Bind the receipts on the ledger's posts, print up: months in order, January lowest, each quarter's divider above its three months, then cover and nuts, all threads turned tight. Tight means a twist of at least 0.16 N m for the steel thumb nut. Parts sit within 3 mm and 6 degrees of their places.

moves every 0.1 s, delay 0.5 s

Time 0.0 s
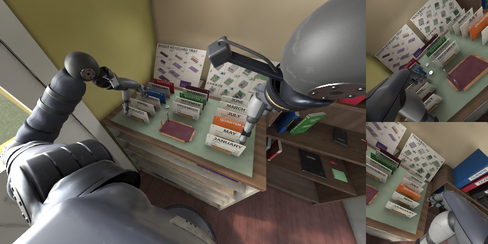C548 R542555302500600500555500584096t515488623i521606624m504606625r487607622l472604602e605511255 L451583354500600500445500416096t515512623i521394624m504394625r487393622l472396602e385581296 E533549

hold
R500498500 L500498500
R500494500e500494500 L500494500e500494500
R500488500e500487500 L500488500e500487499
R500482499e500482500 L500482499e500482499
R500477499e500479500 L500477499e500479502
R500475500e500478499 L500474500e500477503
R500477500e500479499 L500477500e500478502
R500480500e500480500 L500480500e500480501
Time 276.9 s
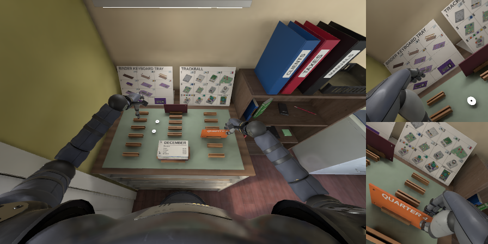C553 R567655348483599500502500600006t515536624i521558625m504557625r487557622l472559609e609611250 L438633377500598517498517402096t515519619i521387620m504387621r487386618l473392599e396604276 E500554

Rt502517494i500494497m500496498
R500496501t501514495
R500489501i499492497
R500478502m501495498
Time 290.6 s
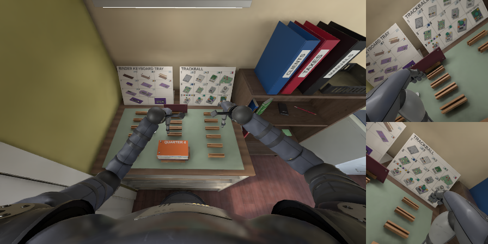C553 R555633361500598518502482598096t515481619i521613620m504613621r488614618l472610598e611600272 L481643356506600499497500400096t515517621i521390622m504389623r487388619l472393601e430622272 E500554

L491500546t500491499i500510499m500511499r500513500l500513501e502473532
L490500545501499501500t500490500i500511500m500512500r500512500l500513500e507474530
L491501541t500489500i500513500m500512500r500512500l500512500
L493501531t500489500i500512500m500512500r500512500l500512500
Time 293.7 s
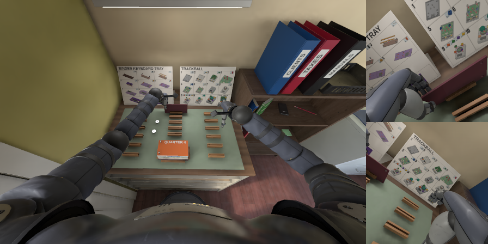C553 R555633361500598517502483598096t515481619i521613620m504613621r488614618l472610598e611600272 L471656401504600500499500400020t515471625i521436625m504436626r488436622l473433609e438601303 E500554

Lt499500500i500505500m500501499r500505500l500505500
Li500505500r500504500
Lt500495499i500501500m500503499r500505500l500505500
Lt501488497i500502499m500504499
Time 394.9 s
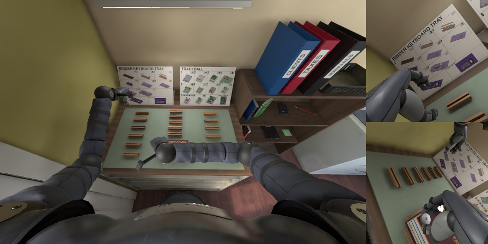C553 R469651314500600500449500586015t509532623i524561625m507563625r490541557l478542551e563608295 L417634392501598517498517402048t515485624i524422626m506422626r490460566l479461559e415611283 E500554

Rt500498500i500502500m501502500
Rt500497500i500503500m501503500
Rt500496500i500504500m501504500
Rt503495500i499506500m500505500r499500503l500499501
Rt505496501m499505500r499499503l501498505
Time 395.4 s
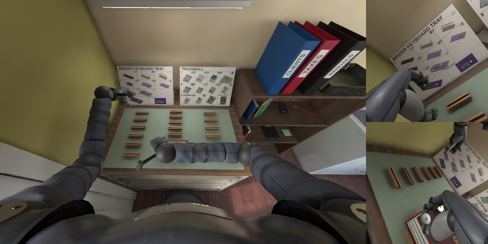C553 R469651314500600500449500586016t509531623i524561625m506564625r490542556l478542551e563609295 L417634392501598517498517402048t515485624i524422626m506422626r490460566l479461559e415611283 E500554

Rt505498501i500502500m499504500r500499507l500498504
Rm499502500l501498506
Rm500499500r500500503
Rr500500502l501500504
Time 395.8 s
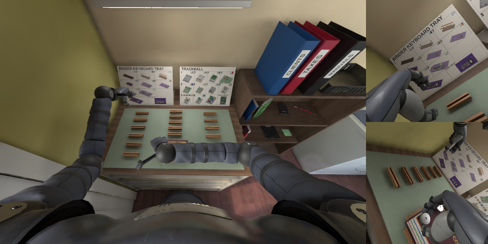C553 R469651314500600500450500586023t509528623i524565625m507567625r491541556l478542551e563609295 L417634392501598517498517402048t515485624i524422626m506422626r490460566l479461559e415611283 E500554

Rt501500500r500500502l500500502
hold
Rr500500502
R500498500t500498500i500502500m500502500
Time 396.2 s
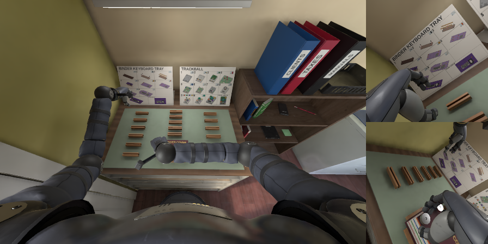C553 R469651314500600500450500586031t514524624i524569625m506571625r490540562l478540556e563609295 L417634392501598517498517402048t515485624i524422626m506422626r490460566l479461559e415611283 E500554

R500493500
R500487502500499500500t500499500m500501500
R500484512500495500500
R500485523500490500500e507482518
R501491532500487500500
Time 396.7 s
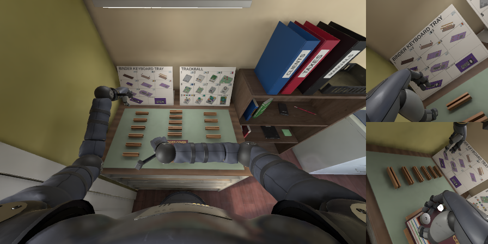C553 R469651314500600500450500586031t515524624i524569625m507570625r490540565l479539559e563609295 L417634392501598517498517402048t515485624i524422626m506422626r490460566l479461559e415611283 E500554

R501498534499486500500
R501507524499489500500
R501514513500494501500
R500516504
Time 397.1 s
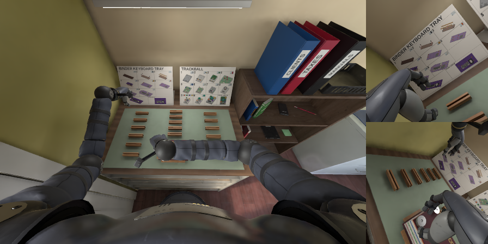C553 R469646317500600500447500585034t515522624i524571625m507572625r490540566l479539559e563606297 L417634392501598517498517402048t515485624i524422626m506422626r490460566l479461559e415611284 E500554

R500513500
R500507499
hold
hold
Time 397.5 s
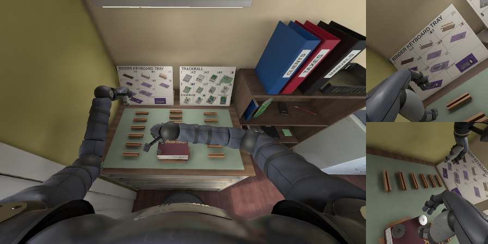C554 R469645329501600499432501573034t515522624i524571625m507571625r490540566l479539559e566599303 L417634392500599517498517402048t515485624i524422626m506422626r490460566l479461559e414611283 E500554

hold
Rt500505500i500497500m500496500
R500500500t500506500i500496500
Ri500496500m500495500
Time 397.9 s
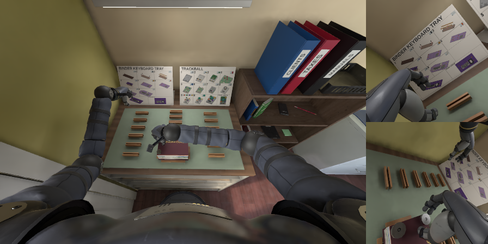C553 R469650330500600499431500572034t515522624i524571625m507571625r490540566l479539559e567601302 L417634392501598517498517402048t515485624i524422626m506422626r490460566l479461559e415611284 E500554

R500500501t500505500i500496500m500495500
Rt500504500i500496500m500495500
Rt500502500i500496500m500495500
Rt500499500i500496500m500501500
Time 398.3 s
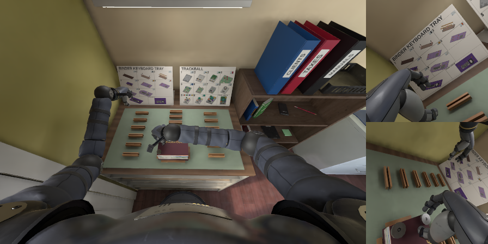C553 R469651330500600499431500572030t515525624i524569625m507569625r490540566l479539559e567601302 L417634392501598517498517402048t515485624i524422626m506422626r490460566l479461559e415611283 E500554

Ri500496500
Rt501515496i499495499m499493497r500500499l500500499
Rt503527491i498491497m499487495r500500497l501500497
Rt502519494i498493497m499491497
Rt502521493i498491496m500490496r500500497l501501497
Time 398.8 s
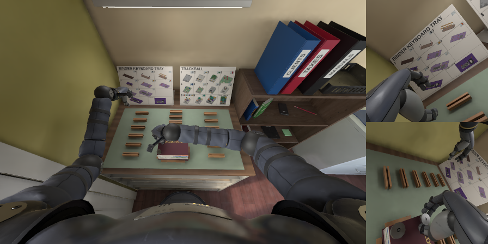C553 R469651331500600499431500572021t515528625i524563625m507565626r490540566l479539559e567601302 L417634392501598517498517402048t515485624i524422626m506422626r490460566l479461559e415611283 E500554

Rt503523492i498489496m500488496r500500497l501500497
R500500500t503527490i498488496m500487495l500500498
R500500500t503525490i498489496r500500497l500500498
Rr500500497l500500498
Rl500501498
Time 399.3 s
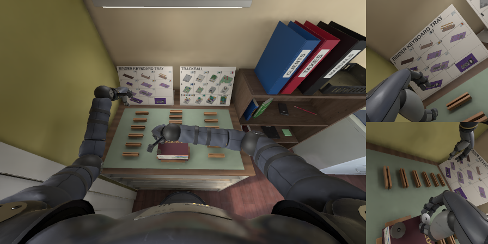C553 R469651331500600499431500572017t515531624i524562625m506563625r490540564l479539557e567601302 L417634392501598517498517402048t515485624i524422626m506422626r490460566l479461559e414611284 E500554

Rt503525491r499501498l500501498
hold
R500500500500502500500
R500500500500509500500r500501499l500501499
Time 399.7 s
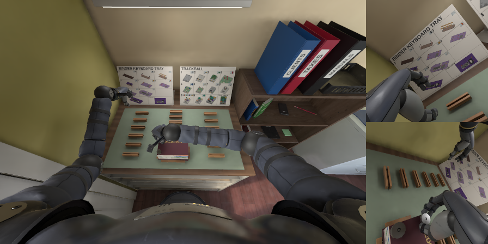C553 R469651331500600499431500572016t515531624i524562625m506563625r491540560l479539554e567601302 L417634392501598517498517402048t515485624i524422626m506422626r490460566l479461559e415611283 E500554

R500500500500516500500
R500500500500519500500t504529489i498488496m499486494r500501499e488508494
R501500501500519499500t507532487i498486495m499484493r500501499
R501500501500517499500t509535484i497485494m499482491
R501500501500515500500r500502499
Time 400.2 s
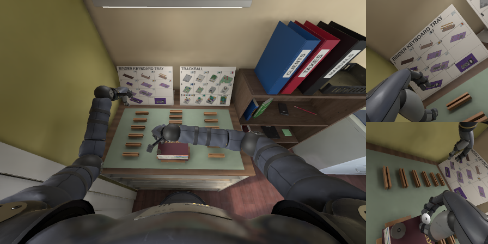C553 R469651330500600499433500574016t514531624i524562625m506563625r490541558l479540552e567601302 L417634392501598517498517402048t515485624i524422626m506422626r490460566l479461559e415611283 E500554

R501500501500512500500t512534484
R501500500500509500500
hold
Rt515534485
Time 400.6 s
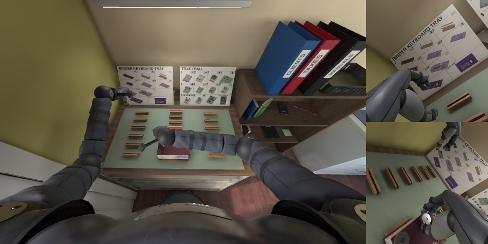C553 R469651330500600499455501589015t510532624i524561625m506563625r490542556l478541551e562605299 L417634392501598517498517402048t515485624i524422626m506422626r490460566l479461559e415611284 E500554

hold
hold
Rt508518494i499492497m500490496
Rt499500500i500499500m500499500
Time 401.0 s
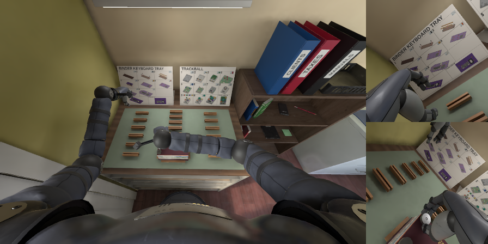C553 R469651330499600500469500595015t508532623i523561624m506563625r490543556l478541551e558607297 L417634392501598517498517402048t515485624i524422626m506422626r490460566l479461559e415611283 E500554

Rt500499500i500501500m500501500
Rt500498500i499503500m499502500
Rt501497500i499504500m500504500
Rt502491500i500509500m500508500r500499502l500499501
Rt505487500i500514500m500511500r500496504l501497503
Rt505490501i500510501m500508500r500499505l500498505
Rt504495501i500504501r500499503
Rt503499500r500501504l500500502
